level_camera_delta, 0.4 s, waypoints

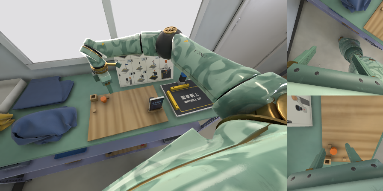R -195 401 365, 1 100 0, 52 -1 -86, 60. L -410 184 -99, 0 100 0, 86 0 51, 110. Base. Head -30 52. Camera 530, 0 79 61, 100 0 0

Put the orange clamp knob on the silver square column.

R443543488500476502504 L500500500500500500500 B500500500
